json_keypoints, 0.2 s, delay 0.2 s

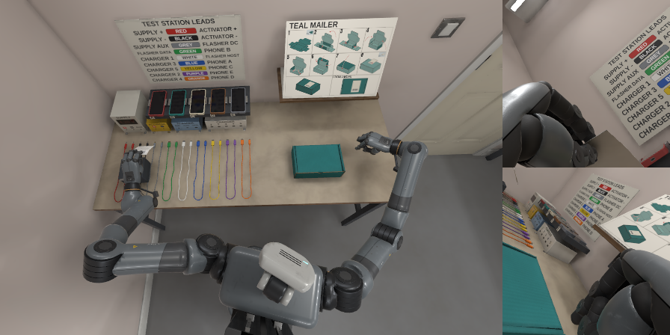R 682 -280 981, 18 44 -88, 29 83 48, 0, tips 23 43 81, 23 47 124, 6 44 75, -13 40 67. L 408 660 1023, 86 30 -41, -39 -12 -91, 0, tips 17 -45 122, 24 -56 124, 6 -58 124, -13 -55 120. Base. Camera 67 38 1940, 39 13 -91, 23 -97 -3
{"right": {"points": [659.7, -332.6, 1086.1, 678.9, -288.3, 975.8, 684.8, -271.7, 985.3], "thumb": [23.2, 43.0, 80.8], "index": [23.4, 46.6, 123.6], "middle": [5.6, 44.0, 75.3], "ring": [-13.1, 40.0, 66.7]}, "left": {"points": [304.6, 623.4, 1071.5, 404.1, 658.7, 1013.6, 411.8, 661.2, 1031.9], "thumb": [16.6, -45.1, 122.1], "index": [24.3, -56.4, 124.3], "middle": [5.6, -57.9, 124.2], "ring": [-13.3, -55.1, 120.1]}, "base": [0.0, 0.0, 0.000]}

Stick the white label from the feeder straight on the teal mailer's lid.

{"right": {"points": [659.6, -332.5, 1086.2, 678.9, -288.1, 975.9, 684.8, -271.5, 985.4], "thumb": [23.2, 43.9, 79.9], "index": [23.4, 47.6, 123.6], "middle": [5.6, 44.2, 75.7], "ring": [-13.1, 39.9, 67.2]}, "left": {"points": [363.8, 548.6, 1083.1, 463.4, 583.5, 1025.2, 471.2, 586.0, 1043.5], "thumb": [18.6, -58.3, 116.8], "index": [23.4, -48.0, 121.1], "middle": [5.6, -53.2, 122.2], "ring": [-13.4, -55.5, 120.1]}}
